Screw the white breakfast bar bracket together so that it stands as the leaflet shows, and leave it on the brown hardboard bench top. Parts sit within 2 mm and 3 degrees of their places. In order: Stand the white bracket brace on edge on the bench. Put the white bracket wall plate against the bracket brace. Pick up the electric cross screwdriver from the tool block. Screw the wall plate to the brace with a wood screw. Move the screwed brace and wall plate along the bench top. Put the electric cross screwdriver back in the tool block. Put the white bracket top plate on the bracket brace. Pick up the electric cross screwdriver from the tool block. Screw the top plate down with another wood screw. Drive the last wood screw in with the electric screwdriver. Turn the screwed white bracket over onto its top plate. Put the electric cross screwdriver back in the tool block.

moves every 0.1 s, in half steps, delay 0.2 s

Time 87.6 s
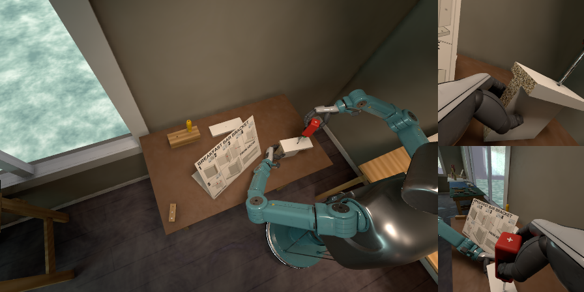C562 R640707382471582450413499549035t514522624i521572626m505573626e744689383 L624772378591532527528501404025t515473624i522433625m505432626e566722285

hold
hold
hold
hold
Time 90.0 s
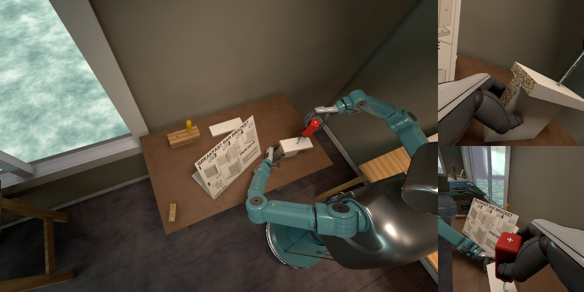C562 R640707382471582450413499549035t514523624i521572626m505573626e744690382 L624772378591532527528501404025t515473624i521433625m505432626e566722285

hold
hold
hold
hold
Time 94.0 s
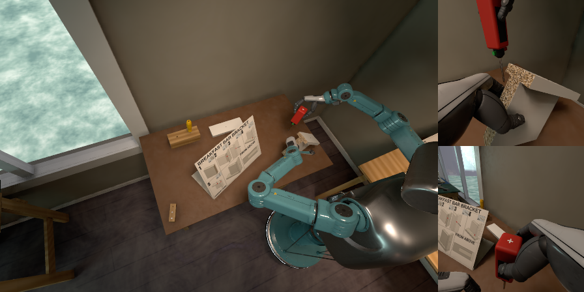C562 R635717409463583457425500566035t513522624i520572626m504573626e734692382 L641759381553583517526503404025t514474624i522434625m505434625e567713302

L532492510494500525500t507460482i497526489m499518492
L540492513492500531500
L544494512492500533500t510461482i503528488
L545496510491500535500
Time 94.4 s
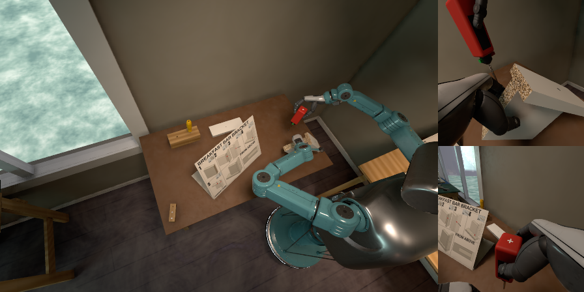C562 R634717409463583457425501566035t513522624i520572626m504573626e734692382 L647757383539591513526503403025t509473623i518434625m504432625e572711310

L541496509492500533500e564482571
L539494510495500528500t509459482i501527488m501516494e562480562
L535496509497500524500
L532500506495500522500
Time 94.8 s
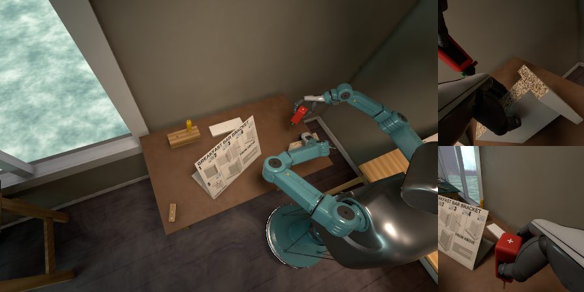C562 R634717409463583457425501566035t513522624i520572626m504573626e734692382 L654758385516599507525503403025t510474623i519434625m503433624e584709325

L527500507494500519500
L523502505495500517500
L516500503496500511500
L510500501499500508500
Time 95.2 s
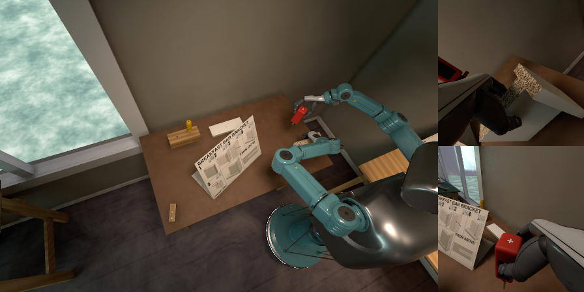C562 R635717409463583457425501566035t513522624i520572626m504573626e734692382 L661759386498600503525504403026t511474624i520434625m503433625e599707335

Lt509458481
L502498501
hold
hold
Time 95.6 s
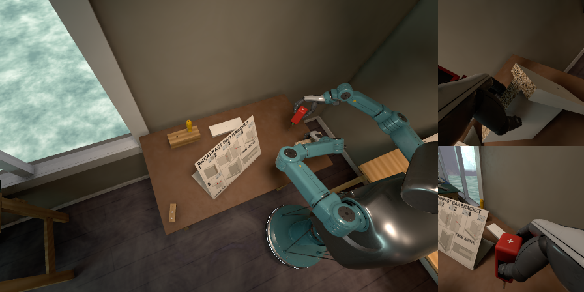C562 R634717409463583457425500566035t513522624i520572626m504573626e734692382 L662759387495600503525504403025t511474624i520435625m503433625e601706337

L500476500
L500452500t510458481i500526489
L500442500
L501448498e498466508
L503466499i505528488m502512495e498474506
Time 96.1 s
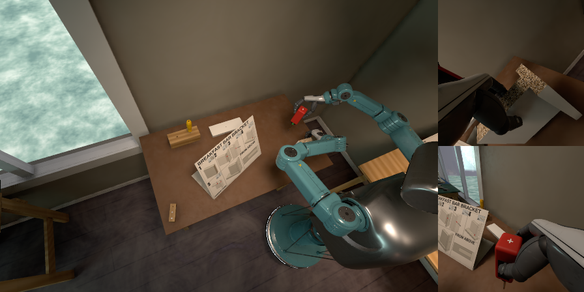C562 R634717409463583457425501566035t513522624i520572626m504573626e734692382 L662752387494600503525504403025t515475624i515434625m503435624e601703337

Le499492502
L500496500t502457480m502510496
hold
hold
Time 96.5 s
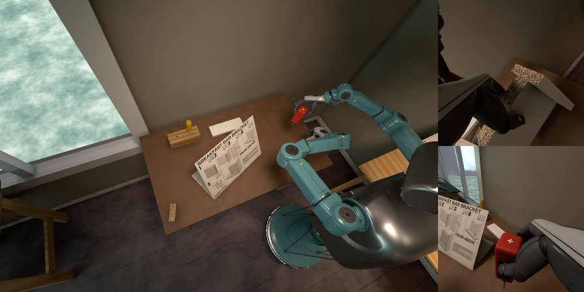C562 R635717409463583457425501566035t513522624i520572626m504573626e734692382 L662748387494600503525504403025t518475624i515434625m503436623e601700338

Lt501457480 B499502500
B497508500
Rt505542482i500470489m500482493 B494516500
B490524500
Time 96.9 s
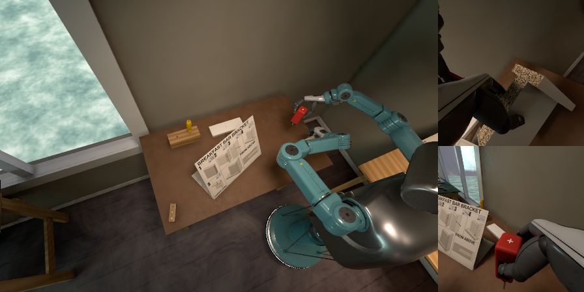C562 R634717408463583457425500566035t513522624i520572626m504573626e733692381 L661748386494600503525504403025t516475624i515434625m503436624e600700337

Lt501458480i504529487 B487531501
B484538501
R499498497 Li502528487 B482545500
Li498525489m500515494 B480550500
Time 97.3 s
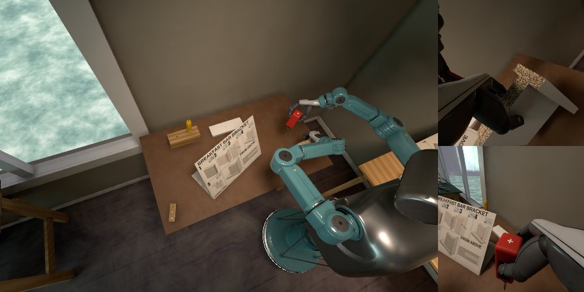C562 R624717400463583457425500566035t513522624i519572626m503573626e726692375 L652748378494600503525504403025t514475624i520434625m504434624e592700331

Lt510459482i496522491m499517494 B478555501
B476558501
Lt513459482i497523491 B475561501
Li499525489 B474563501
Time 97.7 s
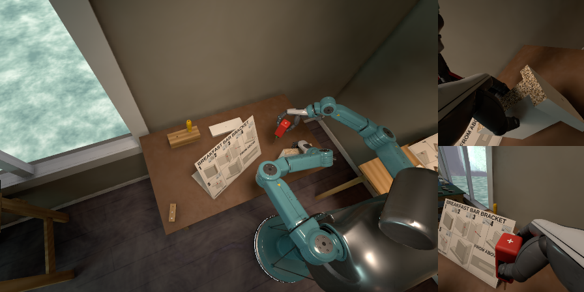C562 R605717384463583457425500566035t513522624i519572626m503573626e708692360 L632748362494600503525504403025t507473623i522435625m504432625e574700316

B474563501
B475563501
Lt510458481i494523490m500516494 B475562500
B476559500
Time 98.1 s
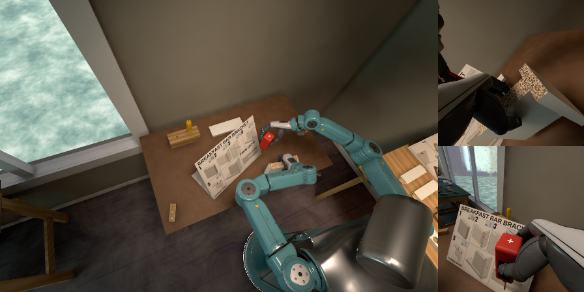C562 R579717362463583457424500565035t513522624i519572626m503573626e679692335 L606748340494600503525504403025t511474624i526436625m504433625e545700291

Rt504542482 B477555501
Lt510458480i499526488 B479551501
Li500527488m501513495 B482545501
B484539500
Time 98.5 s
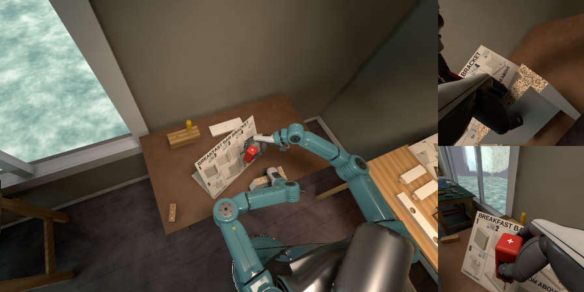C562 R560717346464583457424501565035t512522624i519572626m503573626e663692322 L587748324494600503525504403026t514474624i520434625m503434625e529700277

Li494524490 B487533500
B490526500
Li496526489 B493518501
L502496501i500528488m502513495 B496509500
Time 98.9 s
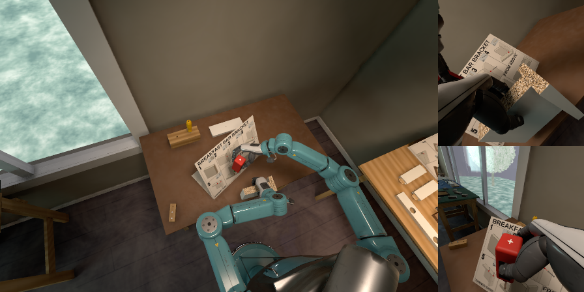C562 R545717333464583457424501565035t512522624i519572626m503573626e645692307 L573748312494600503526504403025t516474624i520433625m502434625e512700263

hold
Lt504458480i491525489
Lt507458480i488521491m500517493
Li491523490
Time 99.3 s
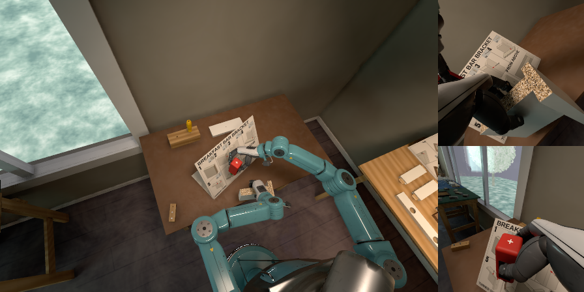C562 R544717332464583457424500565035t512522624i519572626m503573626e644692306 L571748310494600503525504403026t514474624i529436625m504432626e510700261

Li498527488m501515494
hold
hold
L478496491498508499500
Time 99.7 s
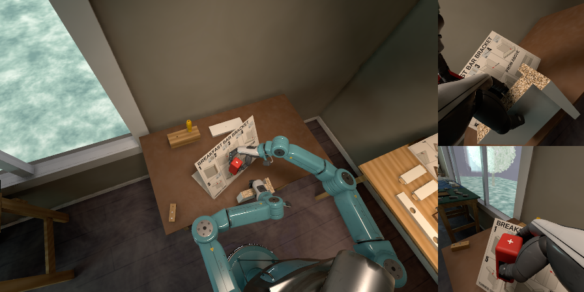C562 R544717332464583457424501565035t512522624i519572626m503573626e644692306 L571748310494600503526504403025t517475624i527435625m504434625e510700261

L452494485494516500500
L426492476490526499500
L410492472486532498500
L401490468485534495500e403476423
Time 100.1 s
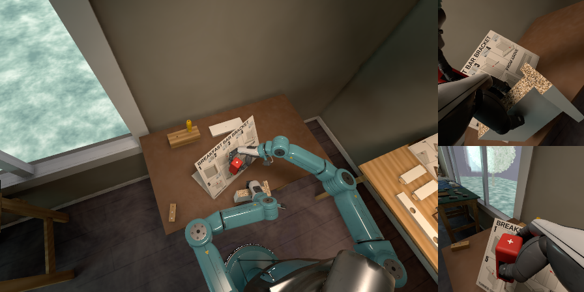C562 R543717332464583457424500565035t512522624i519572626m503573626e644692306 L562747307494600499515500401025t517475624i528435625m504434625e500699256

L399490468484536497500e410474415
L401490468486536498500e422476414
L403492467488536498500e435480414
L407492470488536498500e446486418
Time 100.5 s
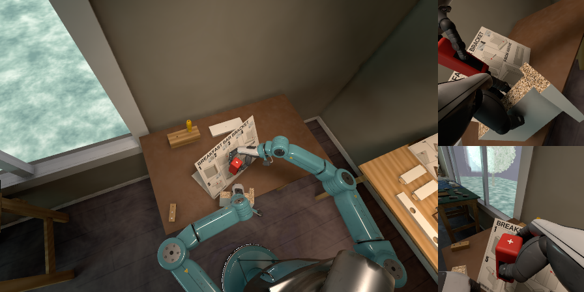C562 R543717332464583457424500565035t512522624i519572626m503573626e644692306 L541746301494599490489490401025t516475624i528435625m504434625e481695239

L410492473492538498500e460486427
L418496474496538499500t507457480i492527487e469490433
L424496476499538502500e475490440
L431498478503538503500e481494448
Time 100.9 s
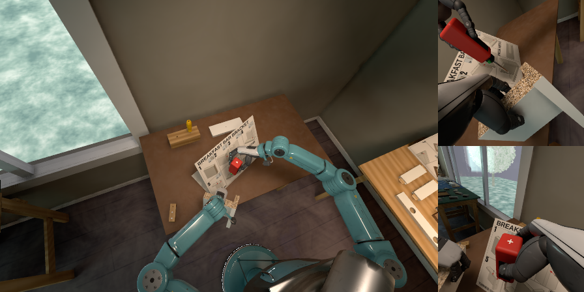C562 R543717332464583457424500565035t512522624i519572626m503573626e644692306 L524746296492599487466485407025t516475624i528435625m504434625e473693226

L439498481506538502500e484496451
L448500486510536501500
L456502488514536502500
L464504488516536501500
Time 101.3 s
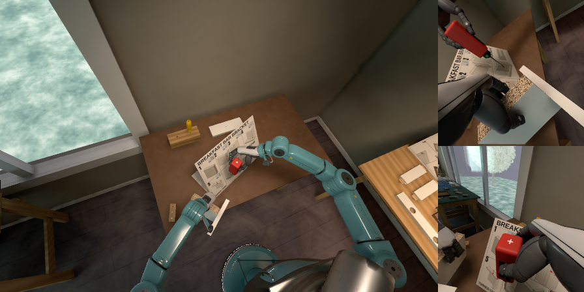C562 R543718332464583457424501565035t512522624i519572626m503573626e644693306 L510746292488599493442487419025t518474624i524434625m503435625e468692214

L470502490518534502500
L471504491520532502500
L471504491520532502500
L471504493518532502500
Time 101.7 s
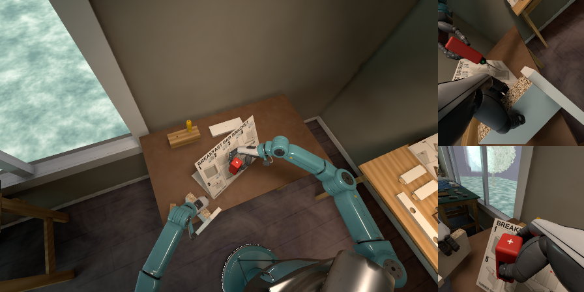C562 R543717332464583457424501565035t512522624i519572626m503573626e644692306 L502747291487599509424496435025t518474624i524434625m503435625e466693206

L471504493518532502500t504458480i496529487
L477502493515526500500
L485500495510518501500
L492498498506510500500t502458480i503528489m502511496
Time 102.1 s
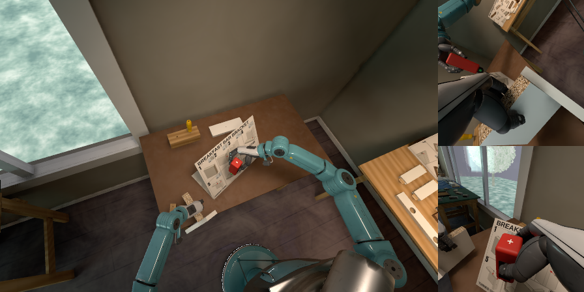C562 R543717332464583457424501565035t512522624i519572626m503573626e644692306 L495749290491596527410504456025t519474624i517434625m503436624e466694199

hold
L501496498500500500500
Lt498458480m501510496
hold
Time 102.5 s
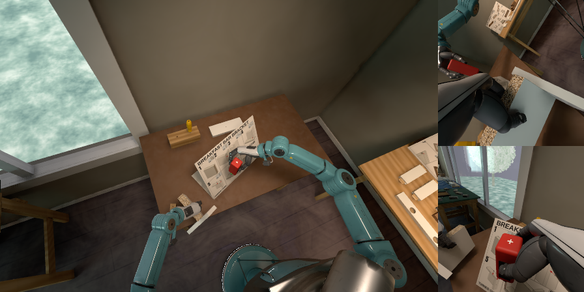C562 R543717332464583457424501565035t512522624i519572626m503573626e644692306 L494749290492595530409505460024t521474624i516433625m504437625e466695199

Lt497459481i504529488
hold
Lt497459480
hold
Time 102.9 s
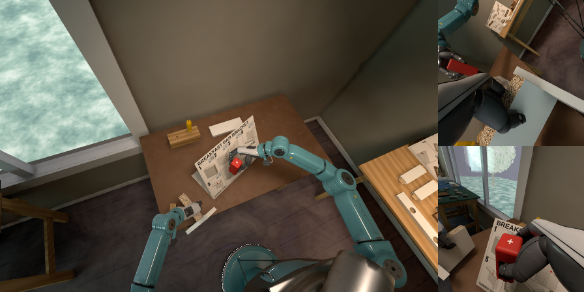C562 R543717332464583457424501565035t512522624i519572626m503573626e644692306 L494749290492595529409505460025t518474624i520433625m504435625e466695199

Lt502459481m500514494
hold
hold
L500498500497506501500
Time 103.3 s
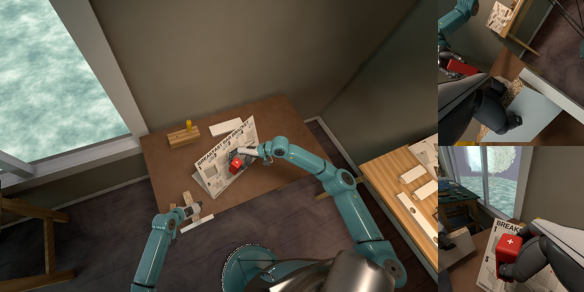C562 R543717332464583457424501565035t512522624i519572626m503573626e644692306 L494749289492595529409505460025t513473624i522433625m504433626e466695199

L499500502493512502500
L499500502493516502500
L501500503493516502500
L500500500492516504500
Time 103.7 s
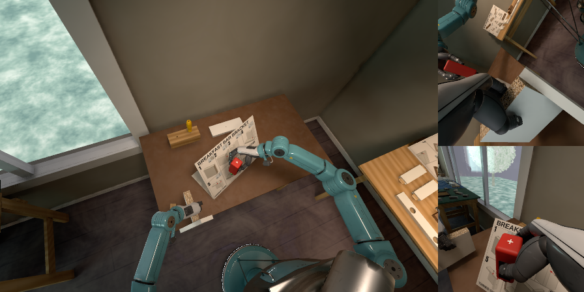C562 R543717332464583457424501565035t512522624i519572626m503573626e644692306 L494750290493596527406503465025t513473624i522433625m504433626e466695201

L501500503491518503500t506460481m500516493
L499500502491518501500
L501500503493516502500
L502502501493516502500
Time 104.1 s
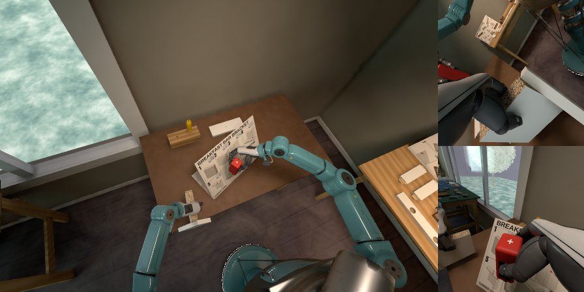C562 R543717332464583457424501565035t511522624i519572626m503573626e644692306 L494751290495598521402500478025t513473624i521433625m504433626e467696208

L500502500491516501500e506496533
L499506502491518501500
L499510504492516504500
L499524504495510503500t507459481
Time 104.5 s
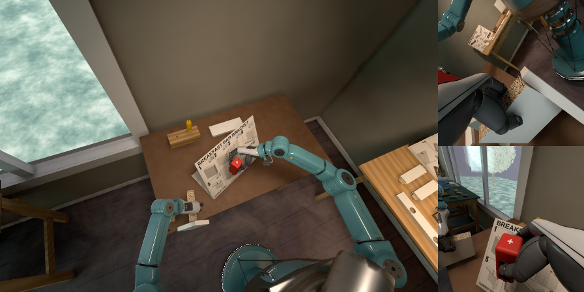C562 R543717332464583457424501565035t511522624i519572626m503573626e644692306 L494752290496599517401498489025t513474624i521433625m504433626e468697212

L498536506
L498538506
L498530506
L499520504
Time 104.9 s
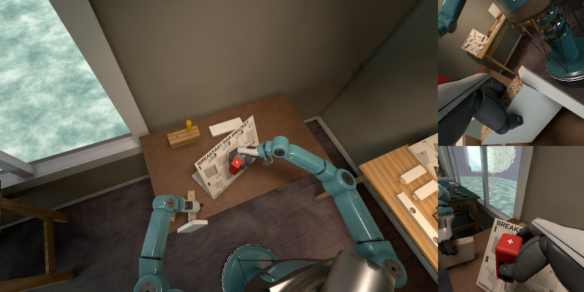C562 R543717332464583457424501565035t511522624i519572626m503573626e644692306 L494760291496599514400497495025t516474624i521433625m504434626e470700218

L499514502
L499510502t501459481m501513495
hold
hold
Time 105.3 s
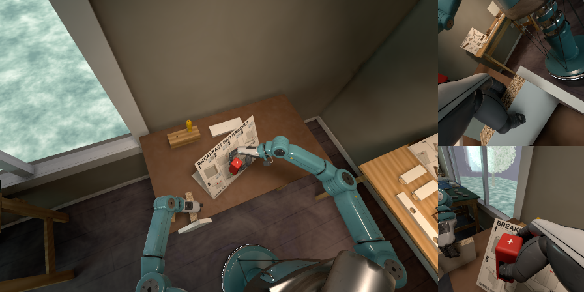C562 R543717332464583457424500565035t511522624i519572626m503573626e644692306 L494763292496599514400497494025t520474624i521433625m504436625e471701218

Lt497458480i499529487m500511495
hold
Lt497477493i499516495m500506498
Lt501500500i499500500m501500500
Lt500501500i500499500m500499500
L500502500t500501500i500499500m500498500
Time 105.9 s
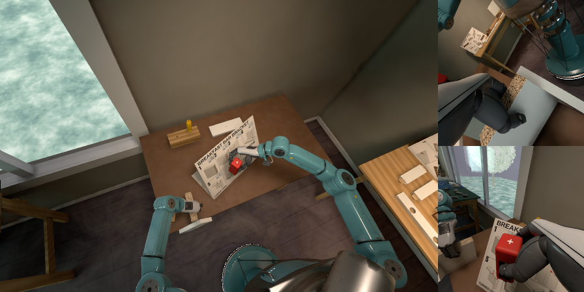C562 R543717332464583457424500565035t511522624i519572626m503573626e644692306 L494763292496599514400497494026t521475624i521433625m504436625e471701218

Lt499501500i500498500m500498500
Lt499502500i500498500m500497500
Lt496507499i500492499m500492500
Lt494513499i500488499m500486500
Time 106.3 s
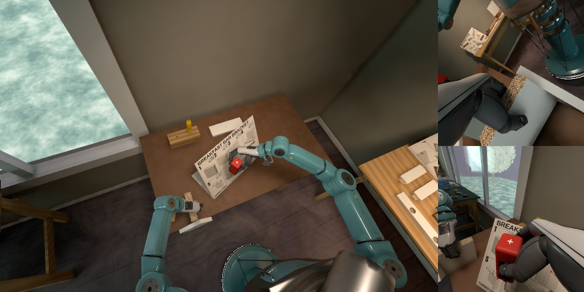C562 R543717332464583457424500565035t511522624i519572626m503573626e644692306 L494763292496599514400496495032t522478625i521430626m505433625e471701219

Lt495512500i500488500m500486500
Lt497507500
Rt506542482m501483494 Li500497500
Lt499500500
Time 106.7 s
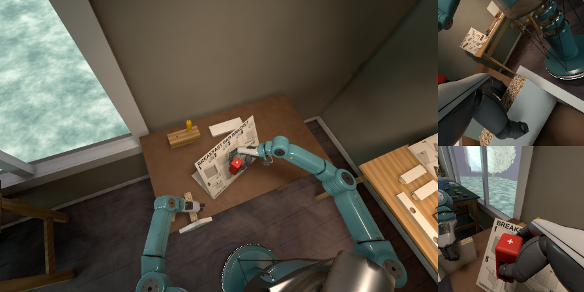C562 R543717332464583457424500565035t511522624i519572626m503573626e644692306 L494763292496599514400496495056t516490624i521418625m505419625e471701219

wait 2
R500474500 L501478496t500502500i500498500m500497500
R500448500 L502454494t500507500i500493500m500492500
R501420498 L503436490500498500500t500513500i500487500m500487500
R500406500 L503436490499494497500t500516500i500484500m500483500e490470486
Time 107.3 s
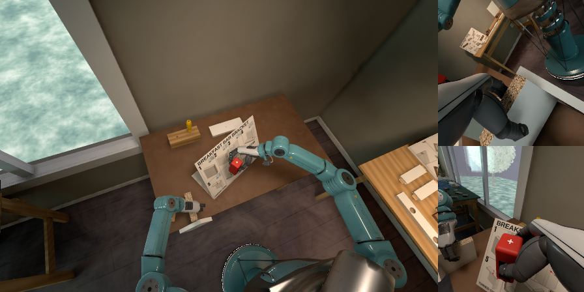C562 R543714332463583457424500565035t512522624i519572626m503573626e643690306 L494761292496599514400496495061t515491624i521415625m504416625e470700217

R500396500 L504448495496486492500t500514499i500489500m500486500
R500392500 L503464499494476487500i500494500
R500394500 L504478501493470483500i500497500
R500400500 L503486503493468483500
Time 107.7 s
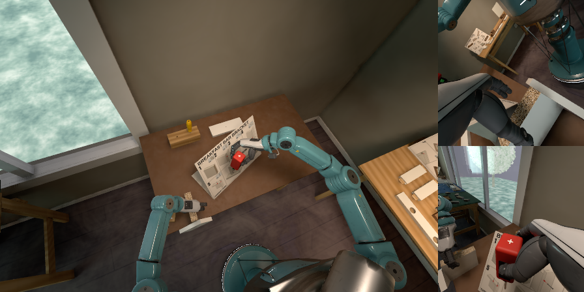C562 R543695332464583457424500565035t512522624i519572626m503573626e640678305 L495749290498599512401499487096t515509624i521398625m504397625e468695214

R501420498 L503490503491466482500
R500444500 L503490503491466482500
R500470500 L503490503493468483500
L503488503493468483500
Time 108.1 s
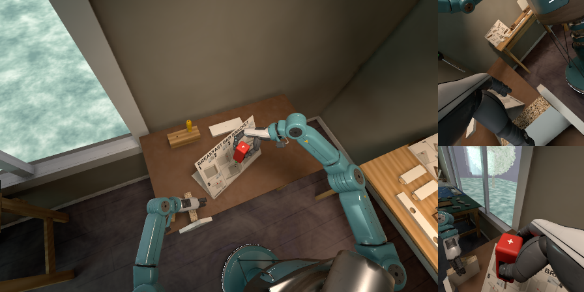C562 R543676332464583457424501565035t512522624i519572626m503573626e634668302 L496746290508599506407510464096t515511623i521398625m504396625e468695211

L503488503492468485500
L504490501490468484500
L502490501491468482500
L504490501493466483500
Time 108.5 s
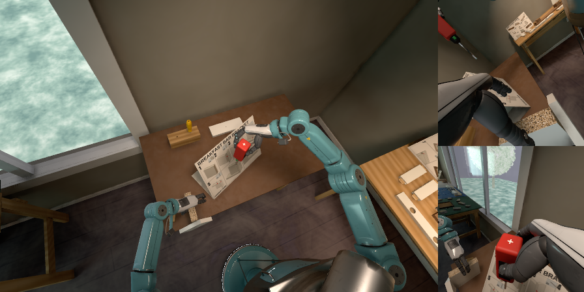C562 R543674332464583457424501565035t512522624i519572626m503573626e634667302 L497743291517598504418516445096t515511623i521398625m504396625e467695208

L503490503493466483500
L504490501493468483500e497488478
L502490501493468483500
L502488501492468485500
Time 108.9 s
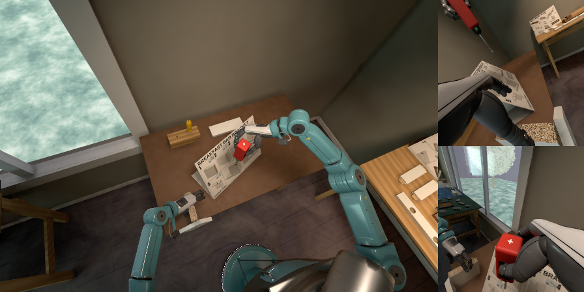C562 R543674332464583457424500565035t512522624i519572626m503573626e634667302 L498741292530595503439522424096t515511623i521398625m504396625e466694202

L504490501492468485500
L503490503493468483500
L504490501493468483500
L503492499492470485500
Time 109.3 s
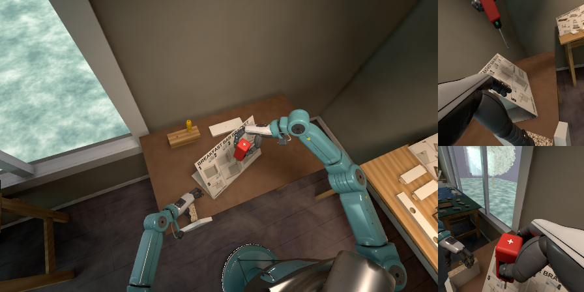C562 R543674332464583457424500565035t512522624i519572626m503573626e634667302 L499739292538592505458522412096t515511623i521398625m504396625e465693199

L503492499494476487500
L502494501496482492500
hold
L502500501501498498500
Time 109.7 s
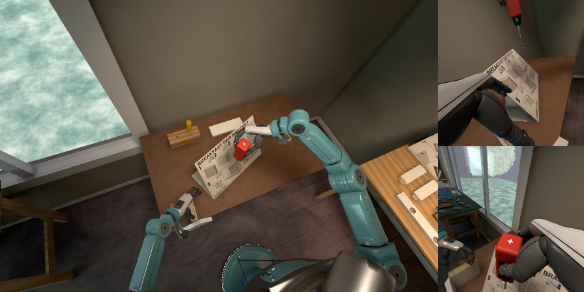C562 R543674332464583457424500565035t512522624i519572626m503573626e634667302 L500737292547588509481520404096t515511623i521398625m504396625e465692194

hold
hold
hold
B501498503
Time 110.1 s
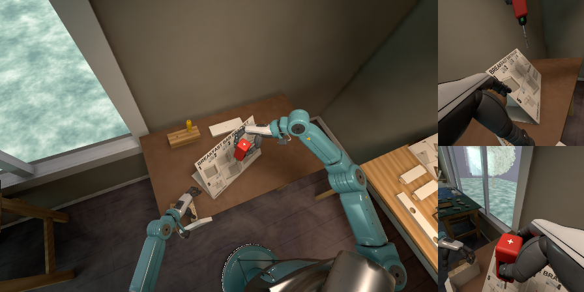C562 R543674332464583457424500565035t512522624i519572626m503573626e634667302 L500737292548587511485520403096t515511623i521398625m504396625e465692194

B504494511
R502498501 B507489523
B511483536
B515478547
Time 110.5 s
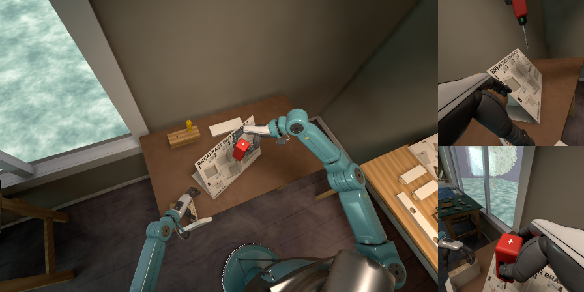C562 R540674332465583456422500563035t512522624i519572626m503573626e632667305 L498737291548587512488520403096t515511623i521398625m504396625e467692191

B518474556
B520470564
B522468570
B524466573
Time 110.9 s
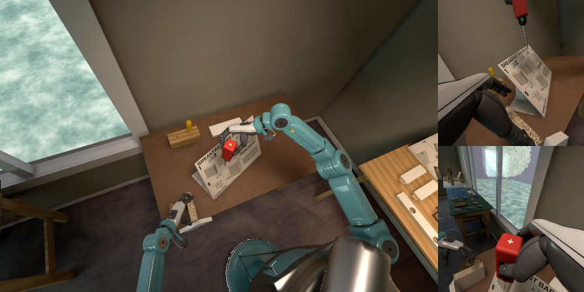C562 R529674331472583451414501551035t512522624i519572626m503573626e625667315 L493737284545587519502520402096t515511623i521398625m504396625e474692183

B525465574
B525466574
B524467572
B522469568
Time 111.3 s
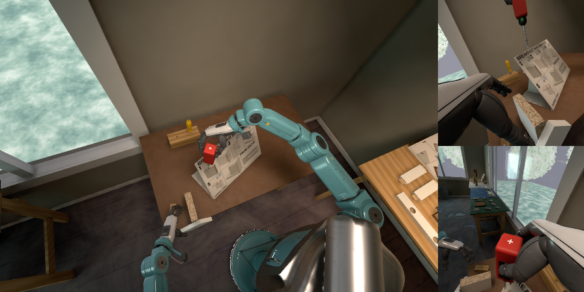C562 R508674325485583446404501527035t512522624i519572626m503573626e603667335 L485737271539587530527520406096t515511623i521398625m504396625e495692167

B519472561
B516476552
B513480543
B510485532
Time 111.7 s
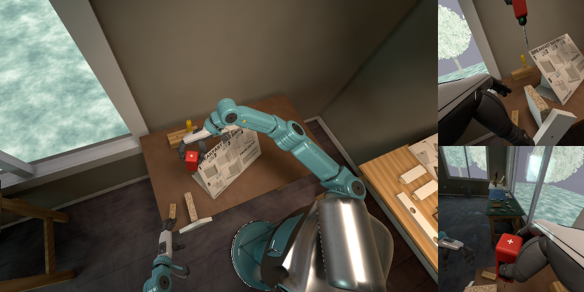C562 R495674318495583444401501510035t512522624i519572626m503573626e588667344 L482737261533587536543520412096t515511623i521398625m504396625e508692160

B506491520
B502496508
hold
hold
